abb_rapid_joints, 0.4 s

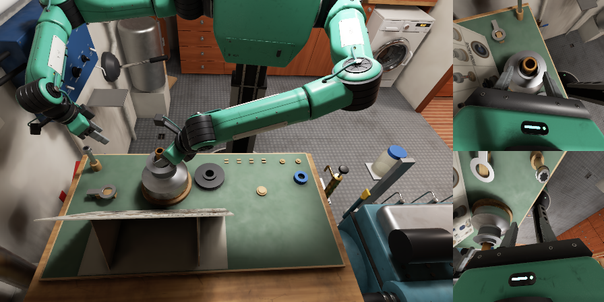R joints 61 79 -72 97 -75 91 -116, 457 -485 1095, -28 31 -91, -74 -67 0, 48. L joints 88 -4 -108 74 -57 44 -51, 514 -262 1094, -24 -57 -79, -93 38 0, 65. Torso joints 832. Base. Camera 980 -78 1685, -65 0 -76, -7 100 6
T_ROB_R: MoveAbsJ [61.0,78.6,-71.6,96.9,-74.6,91.3,-116.1], vmax, fine, tool0;
T_ROB_R: g_MoveTo 48.0;
T_ROB_L: MoveAbsJ [87.9,-4.2,-107.8,74.2,-57.3,43.6,-50.6], vmax, fine, tool0;
T_ROB_L: g_MoveTo 64.8;
Set_torso [831.9];
Set_base [0.0,0.0,0.0];

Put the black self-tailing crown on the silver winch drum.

T_ROB_R: MoveAbsJ [60.7,78.6,-71.8,96.6,-74.7,90.9,-116.4], vmax, fine, tool0;
T_ROB_L: MoveAbsJ [86.7,5.8,-106.8,81.5,-56.1,45.5,-57.9], vmax, fine, tool0;
Set_torso [835.5];
